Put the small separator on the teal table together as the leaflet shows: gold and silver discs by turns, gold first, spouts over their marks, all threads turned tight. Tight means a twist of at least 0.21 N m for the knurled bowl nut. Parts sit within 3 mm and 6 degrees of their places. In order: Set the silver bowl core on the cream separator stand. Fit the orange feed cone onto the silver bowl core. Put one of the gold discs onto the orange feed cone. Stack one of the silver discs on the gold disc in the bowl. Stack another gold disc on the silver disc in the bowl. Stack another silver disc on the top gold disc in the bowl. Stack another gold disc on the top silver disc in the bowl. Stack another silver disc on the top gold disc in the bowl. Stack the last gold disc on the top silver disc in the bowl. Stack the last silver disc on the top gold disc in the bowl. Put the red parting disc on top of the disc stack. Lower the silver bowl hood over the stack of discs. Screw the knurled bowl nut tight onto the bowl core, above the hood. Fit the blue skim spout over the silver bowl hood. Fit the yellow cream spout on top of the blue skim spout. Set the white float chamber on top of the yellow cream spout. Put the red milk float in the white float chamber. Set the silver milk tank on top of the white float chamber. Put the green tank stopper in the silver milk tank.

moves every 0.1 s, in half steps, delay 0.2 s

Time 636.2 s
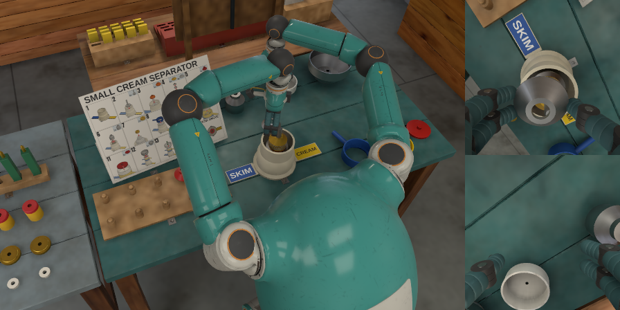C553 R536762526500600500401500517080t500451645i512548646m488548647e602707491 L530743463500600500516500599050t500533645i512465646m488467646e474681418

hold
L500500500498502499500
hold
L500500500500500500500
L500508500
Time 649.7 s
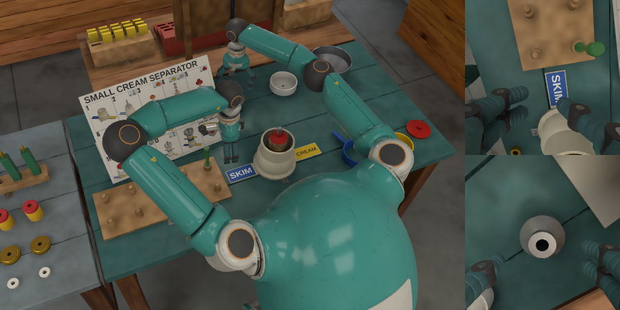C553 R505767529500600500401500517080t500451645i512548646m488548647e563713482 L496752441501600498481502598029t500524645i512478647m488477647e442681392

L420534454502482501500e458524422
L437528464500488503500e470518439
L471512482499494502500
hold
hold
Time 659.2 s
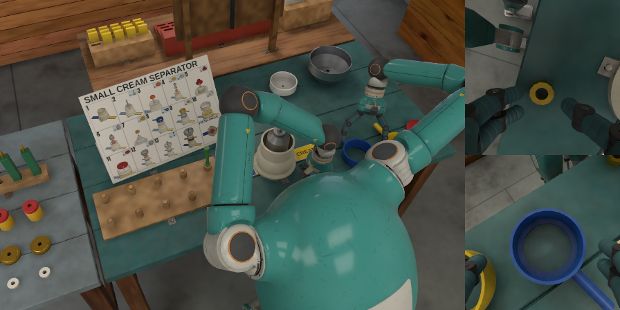C553 R612776477491587451401500517119t500431646i512567647m488567647e665700456 L565785436499600500437500578038t500528645i512473647m488473647e504685425

L500514500
hold
L500500500
hold
Lt500496500i500504500m500504500
Lt500488500i500512500m500512500
Lt500491500i500509500m500508500
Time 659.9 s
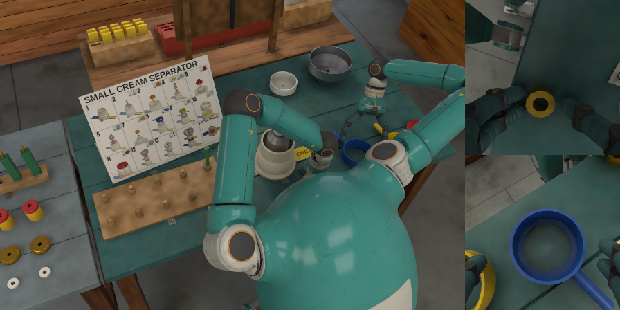C553 R612776477491587451401500517119t500431646i512567647m488567647e665700456 L565791436500600500435500576038t500528645i512473647m488473647e506688427

Lt500494499i500505499m500505499
L500500500500498500500t500489495i500508497m500509496
Lt500481491i500514494m500515494
L500496500t500481491m500515494
L499470502500496500500t500480491i500516494m500517494
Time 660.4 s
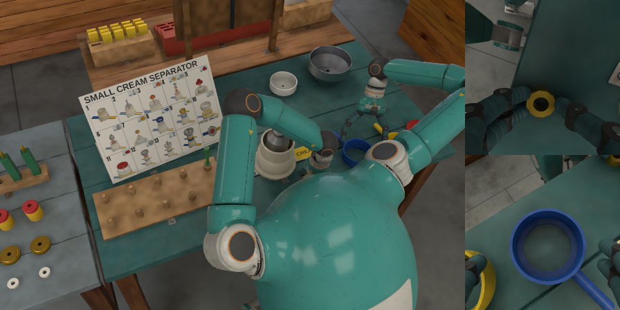C553 R612776477491587451401500517119t500431646i512567647m488567647e665700456 L565791436500600500435500576025t500521646i512480647m488479647e506688427

L494442505500488500500t500481492
L481422519500478500500
L469414532500468500500
L465412539500464500500
L463412540499466502500
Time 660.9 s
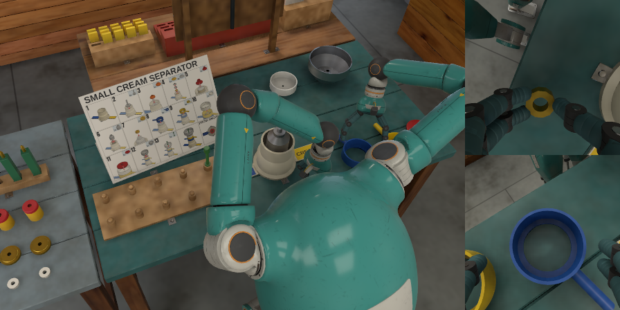C553 R612776477491587451401500517119t500431646i512567647m488567647e665700456 L563780438500600500428500569022t500519644i512481646m488480646e502682424

L463412540499464502500
L463412540499464502500
L463414540500464500500
L462414542500464500500e470484483
L455422549499464502500e473494490
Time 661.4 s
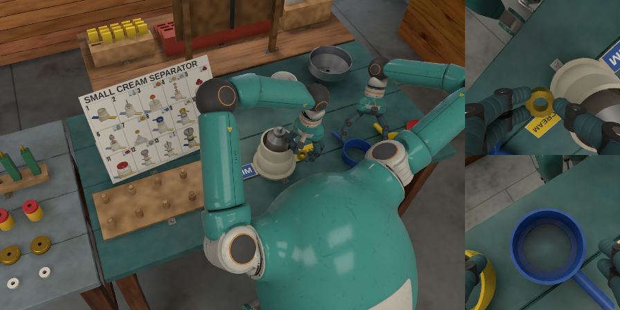C553 R612776477491587451401500517119t500431646i512567647m488567647e665700456 L553755449500600500409500541022t500519644i512481646m488480646e491671417

L448440554499464502500e480498493
L450488552502464501500
L457528545502468501500
L474530528500480500500
hold
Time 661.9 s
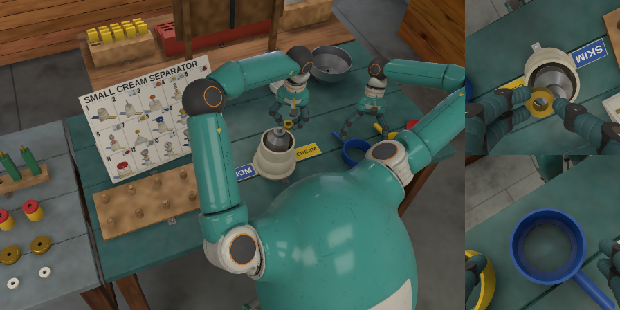C553 R612776477491587451401500517119t500431646i512567647m488567647e665700456 L540739462500600500400500507022t500519644i512481646m488480646e484670414

hold
hold
L500500500
L499502502
L500512500498500503500
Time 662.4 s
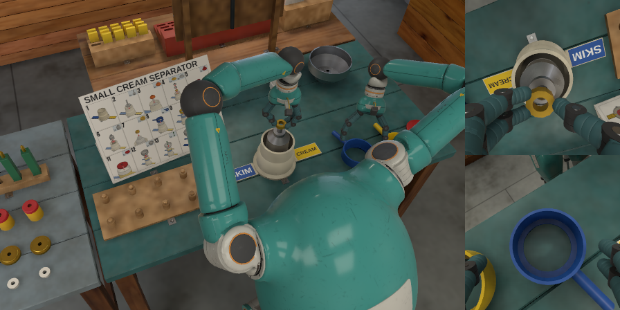C553 R612776477491587451401500517119t500431646i512567647m488567647e665700456 L537743465500600500400500499022t500519644i512481646m488480646e483672415

L500520500496500505500
L500522500
L500518500499500502500
L500510500
hold
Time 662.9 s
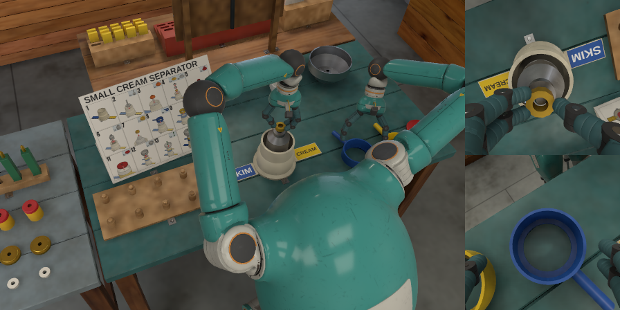C553 R612776477491587451401500517119t500431646i512567647m488567647e665700456 L537746465498600498400498499022t500519644i512481646m488480646e485673417

L500502500
hold
L500502500500508500500
L500502500500546500500
L502502501500586500500
L502502501500604500500
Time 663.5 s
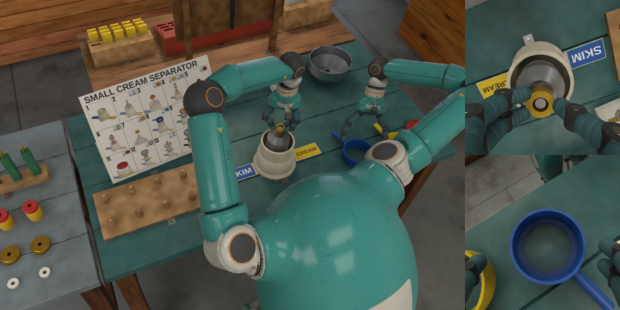C553 R612776477491587451401500517119t500431646i512567647m488567647e665700456 L537747465497600498400497501022t500519644i512481646m488480646e485674417

L502502501501608498500
L502500501501610498500
L501500498500610500500
L501502498500610500500e489522509
L503502500500610500500
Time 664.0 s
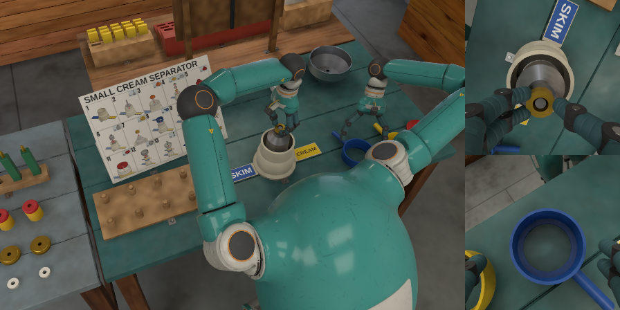C553 R612776477491587451401500517119t500431646i512567647m488567647e665700456 L537748465497600501432498573022t500519644i512481646m488480646e480680420

L501500498500608500500
L500500500501608498500
L500500500501608498500
L501500498500608500500e489520505
L500500500500608500500
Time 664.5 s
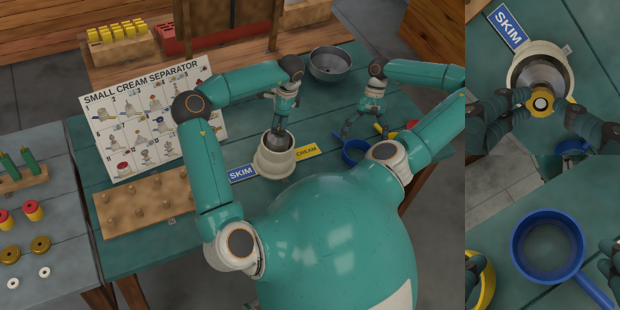C553 R612776477491587451401500517119t500431646i512567647m488567647e665700456 L537748465499600503538497592022t500519644i512481646m488480646e476687422

L498500499500608500500
L498500499501608498500
L498500499501608498500
L500500500502610501500e500520507
L500500500502610501500
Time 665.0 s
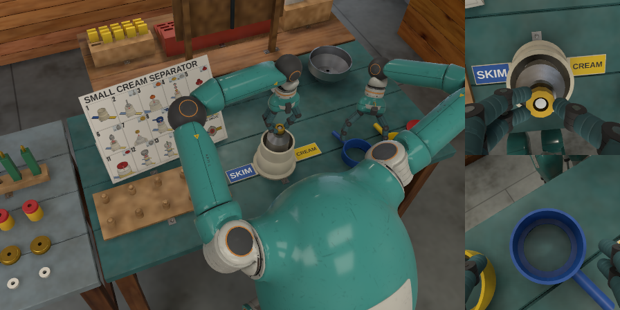C553 R612776477491587451401500517119t500431646i512567647m488567647e665700456 L538748465502600502599497516021t500519645i512481646m488481646e473694424

L500500500500610500500
L497500500500608500500
L499500502500610500500e502514504
L499500502501608498500
L499500502501608498500
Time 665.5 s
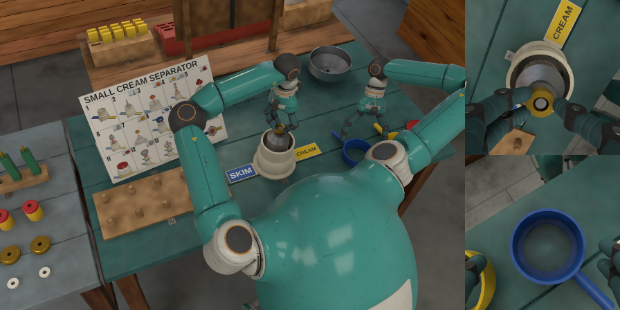C553 R612776477491587451401500517119t500431646i512567647m488567647e665700456 L538748465503600499572498431021t500519645i512481646m488481646e473700426

L499500502500610500500
L499500502502608501500
L499500502503600500500
L500500503501564498500
L502500501500524500500
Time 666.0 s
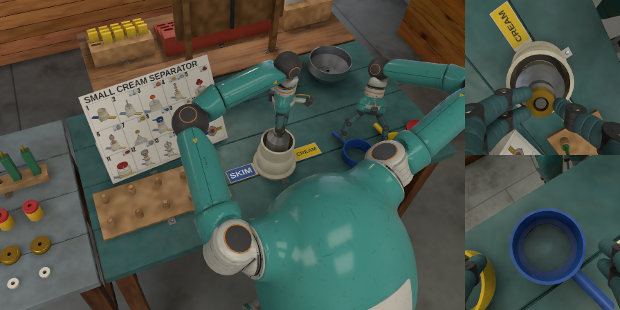C553 R612776477491587451401500517119t500431646i512567647m488567647e665700456 L537748465501600497469497405021t500519645i512481646m488481646e475704427

hold
hold
Lt500490497i500508498m500508498
Lt500499500i500501500m500501500
Lt500501500i500499500m500499500
L499500502500492500500t500502500i500497500m500497500
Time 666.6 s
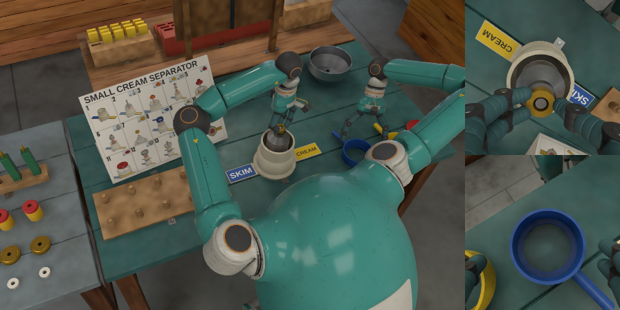C553 R612776477491587451401500517119t500431646i512567647m488567647e665700456 L537748465500600497443497418022t500520645i512481646m488480646e475705428

L500502500500456500500t500503500i500496500m500496500e494492495
L500502500500418500500
L500500500500400500500t500501499
L500500500500398500500
L501500498500396500500
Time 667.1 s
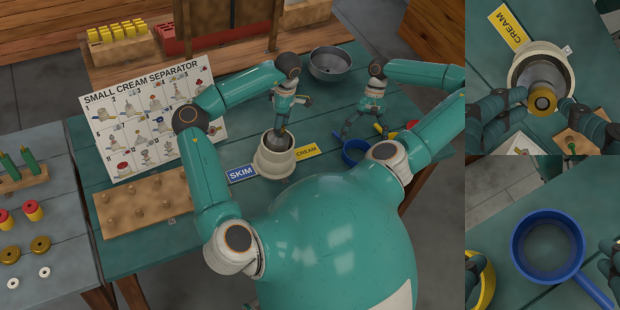C553 R612776477491587451401500517119t500431646i512567647m488567647e665700456 L537748465501600497481498402031t500524645i512476647m488476647e475703427

L501500498498398499500e495482494
L500502500498396499500
L500500500500396500500t500501501i500499500m500499500
L500502500499396502500
L500500500499396502500t500502501i500499500
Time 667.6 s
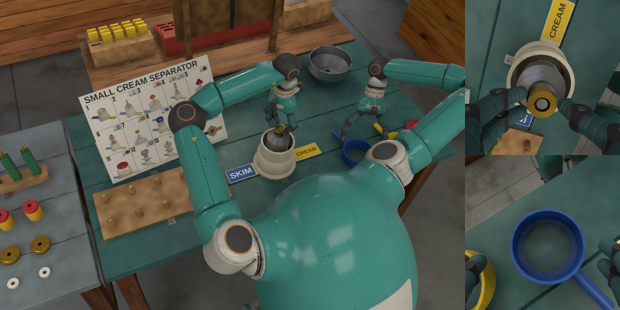C553 R612776477491587451401500517119t500431646i512567647m488567647e665699456 L537748465503600500571497430031t500524644i512476647m488476647e473699426

L502500501500398500500
L500500500500398500500e501474491
L500502500500396500500
L500500500500396500500
L502498501500396500500
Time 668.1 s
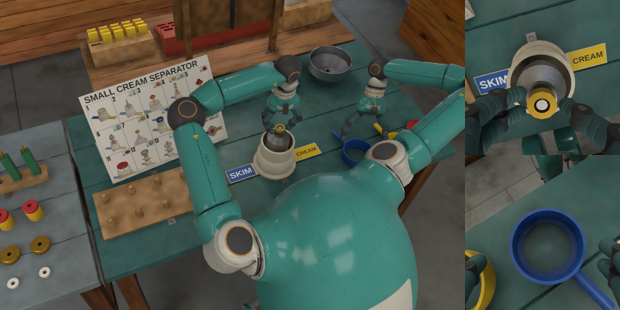C553 R612776477491587451401500517119t500431646i512567647m488567647e665700456 L537748465502600502598498519034t500526646i512475647m488475647e473694424

L500500500500396500500
L500500500499396502500
L500502500499396502500
L502502501500396500500e513474492
L500500500500396500500
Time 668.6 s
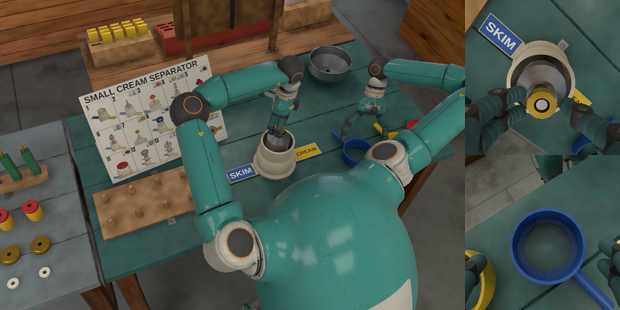C553 R612776477491587451401500517119t500431646i512567647m488567647e665700456 L537748465499600503539498592034t500526646i512475647m488475647e475688422

L500500500500396500500
L500502500500396500500
L499500502500396500500
L499500502499396502500e519476491
L500500500499398502500
